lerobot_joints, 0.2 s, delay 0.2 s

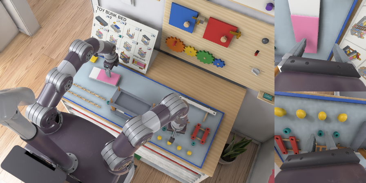R joints 27 40 37 93 1 10 -43, 372 -344 748, 0 0 -100, -27 96 0, 34. L joints -3 69 3 73 1 35 -85, 557 160 757, 1 0 -100, 100 4 1, 91. Torso joints 684. Base. Camera -105 -379 2188, 38 21 -90, 47 -88 -1
{"right_j1.pos": 26.6, "right_j2.pos": 39.7, "right_j3.pos": 37.0, "right_j4.pos": 92.9, "right_j5.pos": 0.9, "right_j6.pos": 10.4, "right_j7.pos": -42.8, "right_grip.pos": 36, "left_j1.pos": -3.1, "left_j2.pos": 68.7, "left_j3.pos": 2.9, "left_j4.pos": 73.3, "left_j5.pos": 0.5, "left_j6.pos": 34.7, "left_j7.pos": -84.8, "left_grip.pos": 97, "t1.pos": 684.5, "forward.pos": 0.0, "left.pos": 0.0, "turn_left.pos": 0.0}

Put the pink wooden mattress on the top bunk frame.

{"right_j1.pos": 26.6, "right_j2.pos": 39.8, "right_j3.pos": 37.0, "right_j4.pos": 92.8, "right_j5.pos": 0.9, "right_j6.pos": 10.4, "right_j7.pos": -42.8, "right_grip.pos": 36, "left_j1.pos": -0.1, "left_j2.pos": 60.1, "left_j3.pos": 8.5, "left_j4.pos": 86.4, "left_j5.pos": 0.0, "left_j6.pos": 25.0, "left_j7.pos": -82.0, "left_grip.pos": 97, "t1.pos": 684.5, "forward.pos": 0.0, "left.pos": 0.0, "turn_left.pos": 0.0}
